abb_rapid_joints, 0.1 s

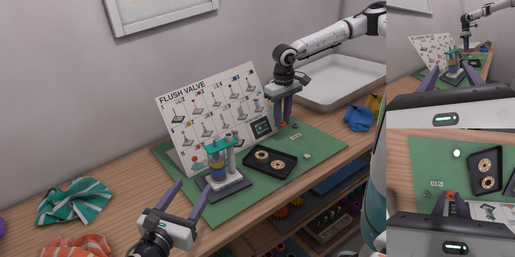R joints 97 65 -107 109 -91 79 -105, 426 -323 95, 0 0 -100, 52 86 0, 28. L joints 56 56 -80 77 -6 59 -113, 511 140 160, 15 -99 -7, -99 -15 0, 74. Torso joints 356. Base. Camera 162 523 682, 53 -65 -55, -83 -54 -15
T_ROB_R: MoveAbsJ [96.8,64.5,-107.0,109.0,-90.9,78.8,-104.9], vmax, fine, tool0;
T_ROB_R: g_MoveTo 27.7;
T_ROB_L: MoveAbsJ [56.3,55.5,-80.5,77.4,-6.4,59.1,-113.2], vmax, fine, tool0;
T_ROB_L: g_MoveTo 73.9;
Set_torso [355.7];
Set_base [0.0,0.0,0.0];

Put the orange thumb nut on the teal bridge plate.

T_ROB_R: MoveAbsJ [102.2,58.6,-106.7,108.1,-86.1,82.0,-109.2], vmax, fine, tool0;
T_ROB_R: g_MoveTo 21.8;
T_ROB_L: MoveAbsJ [58.3,53.4,-82.3,79.9,-9.4,53.2,-110.6], vmax, fine, tool0;
Set_torso [353.2];
Set_base [-0.1,0.0,0.0];
